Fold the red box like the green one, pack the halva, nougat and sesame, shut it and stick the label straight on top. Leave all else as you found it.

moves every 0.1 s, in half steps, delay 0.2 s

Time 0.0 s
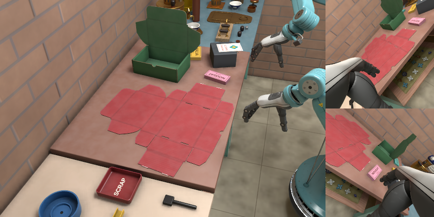C540 R595679532500600500414500551096t515488623i521606624m504606625e641625589 L570677439500600500586500449096t515512623i521394624m504394625e627676387

hold
B501503501
B504511504
B508521508
B513532512
B516542515
B519549518
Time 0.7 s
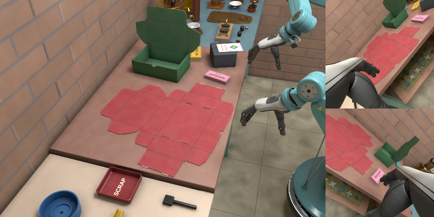C540 R591679528500600500413500550096t515488623i521606624m504606625e636625585 L567677435500600500587500450096t515512623i521394624m504394625e625676383

B521555521
B522559522
B522561523
B522561523
B522559522
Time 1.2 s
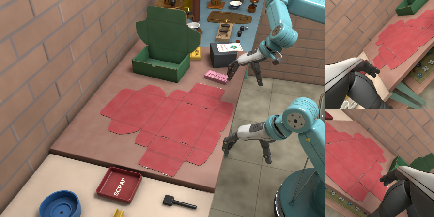C540 R566679501500600500410500543096t515488623i521606624m504606625e607625561 L549677406500600500590500457096t515512623i521394624m504394625e610676359

B521556520
B519550519
B516542516
B513533513
B509523509
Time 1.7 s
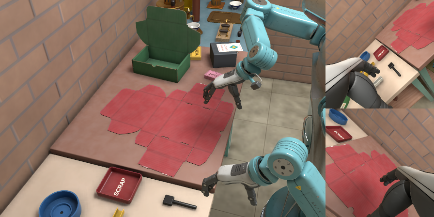C540 R540679468500600500407500536096t515488623i521606624m504606625e576625532 L530677372500600500593500464096t515512623i521394624m504394625e596676331

B505513505
hold
hold
hold
hold
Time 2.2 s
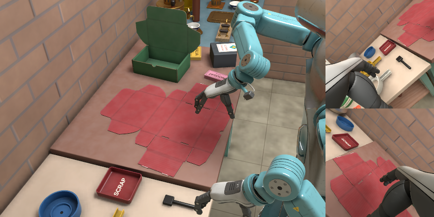C540 R532679456500600500406500533096t515488623i521606624m504606625e565625520 L525677360500600500594500467096t515512623i521394624m504394625e591676320

hold
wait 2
R500492500 L500494500
R502480499e508476498 L502482499e498488501
R502466499501500502500e517456497 L502466499501500502500e498474501
R503454498e520446495 L502454499e497462499
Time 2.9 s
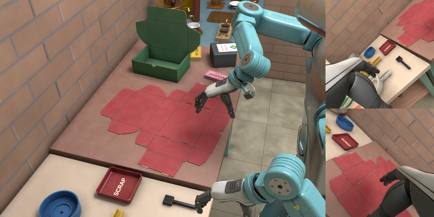C540 R532678456500600500406500533096t515488623i521606624m504606625e566625521 L525677360500600500594500467096t515512623i521394624m504394625e591676320

R503448501e520444497 L502446499e492454495
R499452503e520448497 L500450500e495454496
R500452500e520450497 L501454502e498452497
R502456499e517452497 L500456500e502452496
R500454500e518450496 L500452500e500450496
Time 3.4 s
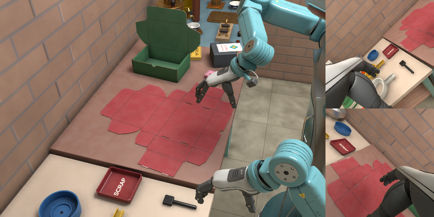C540 R532668456499600500406499533096t515488623i521606624m504606625e570612520 L525666360499600500594501467096t515512623i521394624m504394625e590667320

R498458501e517454497 L500458500e502454496
R500458500e515456498 L500460500e502456496
R500462500e514458496 L500462500e503460498
R498460501e514456496 L500458500e502456499
R498458501e514454496 L500456500e502454499
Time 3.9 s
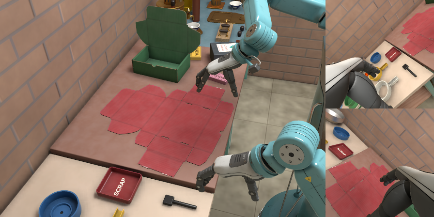C540 R532655456500600500406499533096t515488623i521606624m504606625e575599519 L525654360499600500594501467096t515512623i521394624m504394625e590654319

R500456500e514454496 L498456501e501452497
R500458500e514454496 L498458501e499454498
R498462501e512458497 L498462501e500458500
R498470501499500498500e510462496 L498470501e504464502
R498482501e508472498 L497482499499500498500e505476504
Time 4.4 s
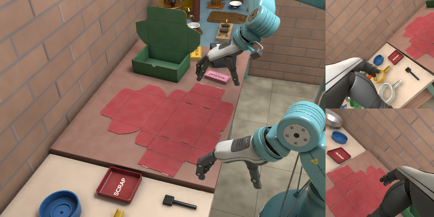C540 R532645456500600500406499533096t515488623i521606624m504606625e578588517 L525644360499600500594501467096t515512623i521394624m504394625e590642318

hold
L500500500
hold
hold
hold
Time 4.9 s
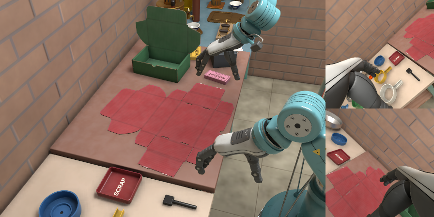C540 R532641456500600500406500533096t515488623i521606624m504606625e580582517 L525639360500600500594500467096t515512623i521394624m504394625e591637319

hold
R501500497499500498500
R506506491492500495500
R514514480484502489500
R522520470475504482500e497518507
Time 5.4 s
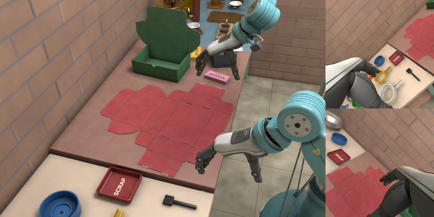C540 R532640456501600499406501533096t515488623i521606624m504606625e580582517 L525638360500600500594500467096t515512623i521394624m504394625e590637319

R529524456464506475500e497524511
R538524444454510467500e497532514
R547518431445512461500e497542518
R551506422435516455500e498548520
R552488417427522446500e501556525
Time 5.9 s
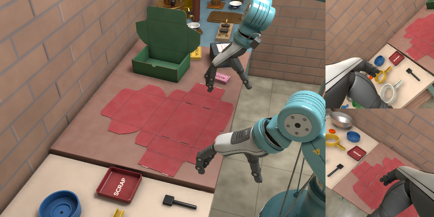C540 R540646444521593469411531533096t515488623i521606624m504606625e579588519 L525638360500600500594500467096t515512623i521394624m504394625e590637319

R547466415420528439500e503560524
R534444418414534433500e505568523
R513420429410542426500e510574524
R488400449408548418500e515578524
R458390477405554410500e520582525
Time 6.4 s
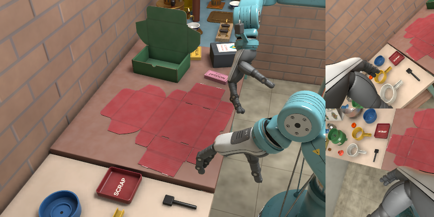C540 R552638422540542419442581513096t515488623i521606624m504606625e579602524 L525638360500600500594500467096t515512623i521394624m504394625e590637319

R425394511405558401500e526586524
R392412542406562389500e530586519
R371446572408562376500e534586514
R358492601407562367500e540586511
R356544625407560363500e545586508
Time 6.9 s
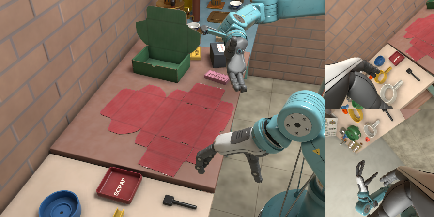C540 R536609419488450415510585448096t515488623i521606624m504606625e584622530 L525638360500600500594500467096t515512623i521394624m504394625e590637319

R367598640409558359500
R393648643412556359500
R431686636414554363500
R470704619421552370500e555564502
R498682597437548386500e540542504
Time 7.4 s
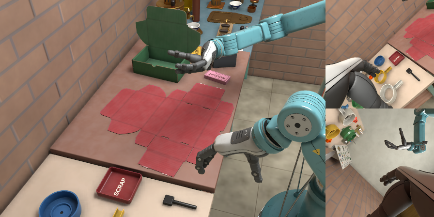C540 R499625453403483485517490402096t515488623i521606624m504606625e595642532 L525638360500600500594500467096t515512623i521394624m504394625e590637319

R518646576458540401500e521516508
R534616559469532411500e510502513
R545594547480524421500e506494513
R545560543494516436500e496482516
R539526542505506447500e488470519
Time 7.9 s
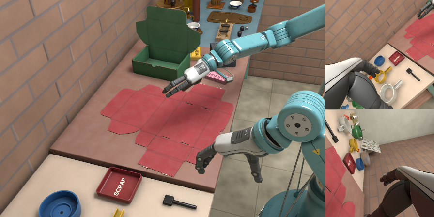C540 R502674479437577508444461427096t515488623i521606624m504606625e604651534 L525638360500600500594500467096t515512623i521394624m504394625e590637319

R537510538509500457500e485470518
R536502532508496463500
R533500524507496470500
R529498520504496476500
R522498513503496482500
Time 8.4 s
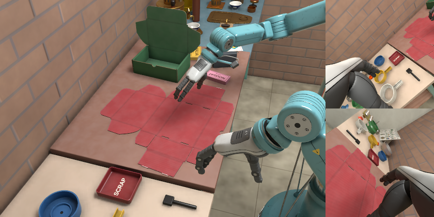C540 R514680489473596513431490428096t515488623i521606624m504606625e602645538 L525638360500600500594500467096t515512623i521394624m504394625e590637319

R515496509502498487500
R509498504500498493500
hold
hold
hold
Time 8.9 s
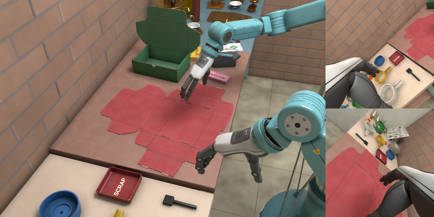C540 R519680491485598514432500426096t515488623i521606624m504606625e601641540 L525638360500600500594500467096t515512623i521394624m504394625e590637319

R477524500 L487520536498512504500
R454548502 L474542572495524508500
R444562501502500499500 L466554591495530508500
R449556501 L466552591495532508500
R468534501 L468550590495532508500
L468552590495530508500e448472511
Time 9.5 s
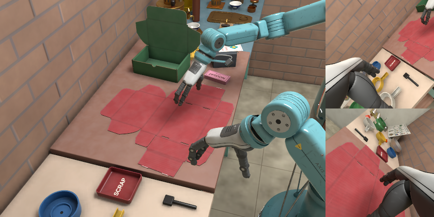C540 R511688492486598514432500426096t515488623i521606624m504606625e597642535 L520645372496600497589502454096t515512623i521394624m504394625e587635318

R498502501 L468552590495530508500e443506530
L466552591496530509500
L466552594496532509500
L467552593495532508500
L469552591495532508500
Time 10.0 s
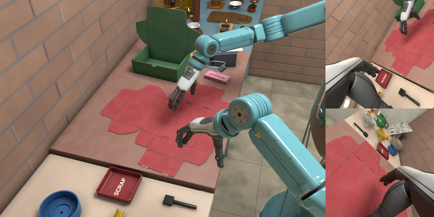C540 R507692492485598514432501426096t515488623i521606624m504606625e595643531 L512658394489599494573504432096t515512623i521394624m504394625e574633324

L469552591495532508500
L468552590495530508500
L468550590495530508500
L468550590496530509500
L468552590496530509500
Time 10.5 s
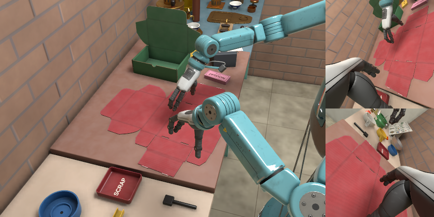C540 R507692492485598514432501426096t515488623i521606624m504606625e595643531 L504671415482598493554504416096t515512623i521394624m504394625e563646343

L469552587494530509500
L469552587494530509500
L469552587495530508500
L470548582495528508500
L480530552498518504500
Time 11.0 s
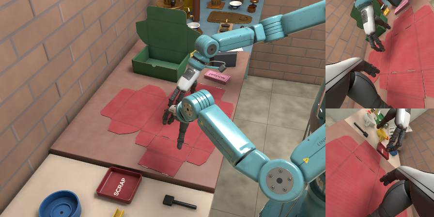C540 R507692492485598514432501426096t515488623i521606624m504606625e595643531 L496684439474596494529502404096t515512623i521394624m504394625e555651364

L494512520499508503500
hold
hold
hold
Re503510493
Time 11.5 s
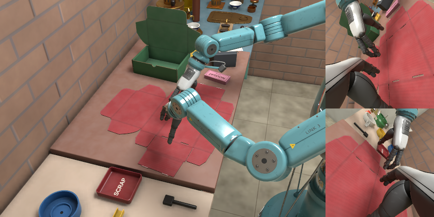C540 R507692492485598514432501426096t515488623i521606624m504606625e595643531 L491692453469595496512500401096t515512623i521394624m504394625e552650375

Re507526481
Re510536470
R499500498e510536463
Re508532460
R500500500e509532457
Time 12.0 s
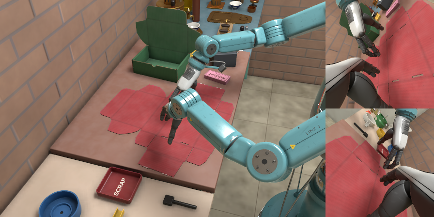C540 R507692492485598514432500426096t515488623i521606624m504606625e596647527 L491692452469595496513500401096t515512623i521394624m504394625e552651375

Re508530455 L500500500
Re508524455
R500500500
hold
hold
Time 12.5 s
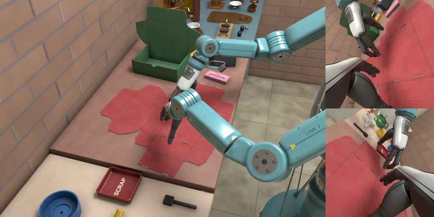C540 R507692492485598514432500426096t515488623i521606624m504606625e598654516 L491692452469595496513500401096t515512623i521394624m504394625e552651375

R498530504 L499530503
R496560505 L496560505
R496578505 L496578505
R496572505 L496572505
R499552503 L498552504
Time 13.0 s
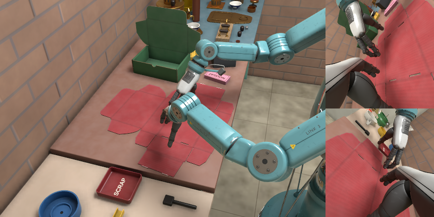C540 R507698492485598514432501426096t515488623i521606624m504606625e598655515 L491698453469595496513500401096t515512623i521394624m504394625e553652377

R501532502 L499532503
R500520500 L500520500
R500518500 L500518500
L500514500
hold
